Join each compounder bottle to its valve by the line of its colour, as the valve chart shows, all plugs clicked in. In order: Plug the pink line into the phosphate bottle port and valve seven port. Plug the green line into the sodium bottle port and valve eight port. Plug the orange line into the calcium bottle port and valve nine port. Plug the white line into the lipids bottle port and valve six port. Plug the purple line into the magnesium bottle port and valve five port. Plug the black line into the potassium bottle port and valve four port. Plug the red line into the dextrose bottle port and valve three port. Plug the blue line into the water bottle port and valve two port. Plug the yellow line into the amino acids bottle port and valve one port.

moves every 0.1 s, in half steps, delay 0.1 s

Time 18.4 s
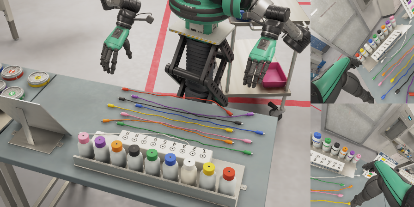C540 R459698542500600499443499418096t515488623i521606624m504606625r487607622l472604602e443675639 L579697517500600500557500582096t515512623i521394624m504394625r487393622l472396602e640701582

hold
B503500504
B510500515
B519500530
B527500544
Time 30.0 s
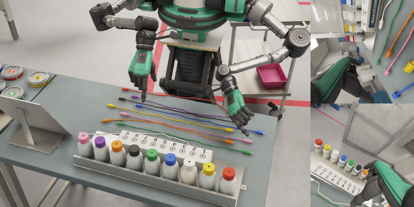C540 R489699502517599498467504406072t515488623i515605624m506544575r490540567l479539560e439674593 L579747506571564472537500593072t515512623i515395624m506456575r490460566l479461559e634697568

R563508516504506450500e483502512
R570502520507508442500e483502512
R574496523513512434500e479502518
R576488529519516426500e479502518
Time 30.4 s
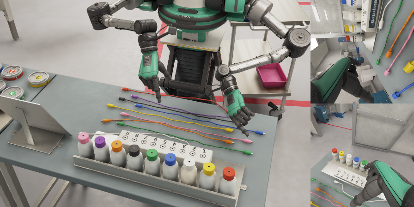C540 R504700506551586500467520408072t515488623i515605624m506544575r490540567l479539560e435675596 L579747506571564472537500593072t515512623i515395624m506456575r490460566l479461559e634698568

R573480532525522419500e476500521
R569470533533526412500e476504521 L499500503
R559458528540532408500e474502524
R546450522549536403500e474502524
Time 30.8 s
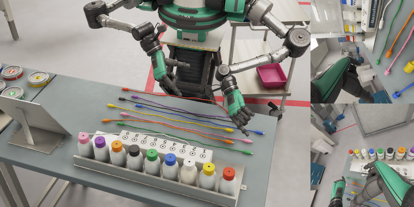C540 R522692513594535499477559423072t515488623i515605624m506544575r490540567l479539560e431675600 L579747506571564472537500593072t515512623i515395624m506456575r490460566l479461559e634697568

R532446508554542399500e479500520
R523452486554544401500e488500513
R513460466551546408500e500498500
R501474453548546413500e503500497
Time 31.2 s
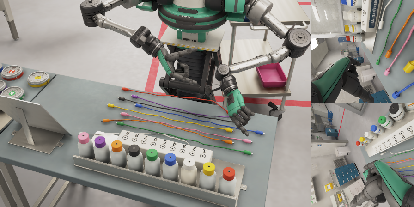C540 R527681511595478476507586450072t515488623i515605624m506543575r490540567l479539560e428674602 L579747506571564472537500593072t515512623i515395624m506456575r490460566l479461559e634697568

R485482452547548411500e503498497
R477488457554548405500
R470494470566546397500
R465508478574546390500e506480494
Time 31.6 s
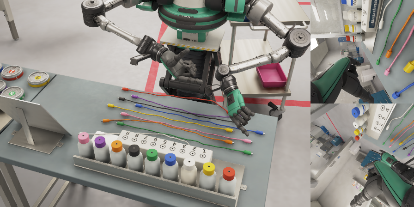C540 R522676500552445435552581473072t515488623i515605624m506543575r490540567l479539560e429674601 L579747506571564472537500593072t515512623i515395624m506456575r490460566l479461559e634697568

R457530487577550386500e509474490
R448556497576554389500e506476494
R439580508574560396500e508480493
R432594524568566404500e510478492
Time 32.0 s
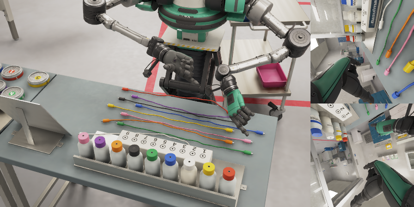C540 R510686497486476404592532479072t515488623i515605624m506543575r490540567l479539560e431669600 L579747506571564472537500593072t515512623i515395624m506456575r490460566l479461559e634698568

R428606542561570413500e507476495
R426608560554576424500e507478495
R426602574547580435500e507478495
R427596589540580446500e509482495
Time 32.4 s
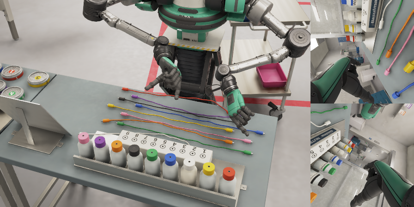C540 R494709507444536425579495439072t515488623i515605624m506543575r490540567l479539560e432665599 L579747506571564472537500593072t515512623i515395624m506456575r490460566l479461559e633697568

R428582597532580457500e511482494
R430568603526580470500e507480495
R434552603521576480500e509482495
R440538601515570488500e509486495
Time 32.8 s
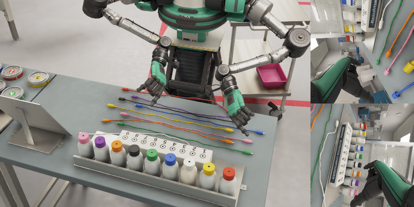C540 R477729532430567477526495404072t515488623i515605624m506543575r490540567l479539560e433661599 L579747506571564472537500593072t515512623i515395624m506456575r490460566l479461559e634697568

R446526595511562496500e509486495
R454516586509556501500e506490494
R459504576506548506500e508492493
R465502565503540508500e507492495 Le502498499
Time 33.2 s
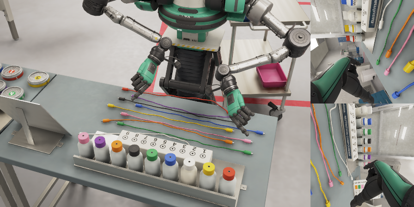C540 R466733552428568510487501401072t515488623i515605624m506543575r490540567l479539560e434659598 L579747506571564472537500593072t515512623i515395624m506456575r490460566l479461559e634697568

R474496552501530508500e504492499
R480496539503522508500e505498496
R486496526502516506500e503496497 Le500500500
R492494513499510504500
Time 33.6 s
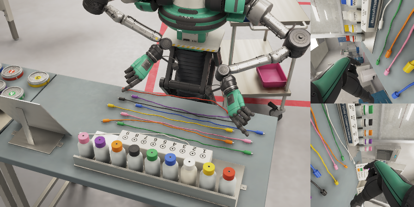C540 R462732561427565523471500404072t515488623i515605624m506543575r490540567l479539560e434657598 L579747506571564472537500593072t515512623i515395624m506456575r490460566l479461559e633696568

hold
R501494497500500500500
hold
hold
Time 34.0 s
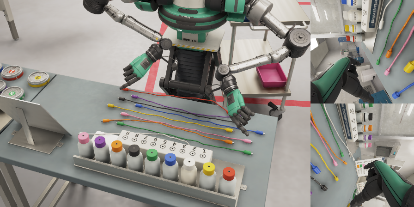C540 R461732562427564524468500405072t515488623i515605624m506543575r490540567l479539560e435657598 L579747506571564472537500593072t515512623i515395624m506456575r490460566l479461559e634697568

hold
hold
R498510494t500504501i500491501 L500506500t500496501i500510502
R495524487t500510501i500486501 L501512502t500490502i500516502
R491544475t500511501i500485501 L499522503t500489501i500516501
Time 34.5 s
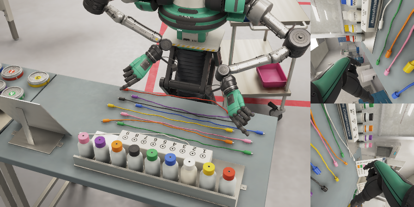C540 R461735560427564525468500405059t515495624i515593625m506543575r490540567l479539560e435659597 L579749506571564472537500593059t515505625i515407626m506456575r490460566l479461559e633698568

R491562467t500513500i500487500 L499530503t500487500i500511500
R487576464t500512500i500487500 L498538501t500490500i500511500
R489578463t500512500i500488500e522540479 L498538501t500489500i500512500
R490570472t500513500i500488500 L499534503t500488500i500511500
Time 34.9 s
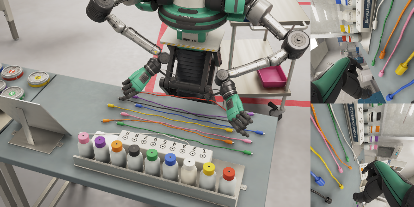C540 R458749553427564525468500405039t515508624i515579625m506543575r490540567l479539560e438667593 L579756506571564472537500593040t515493625i515420626m506456575r490460566l479461559e632701568

R493558479t500511500i500488500 L501528502t500490500i500512500
R496546489t500510500i500495500 L501522502t500490500i500506500
R498532494t500509500i500496500 L498514501t500491500i500506500
R499520498t500501499i500496499m500500499r500501499 L498508501t500494500i500502500
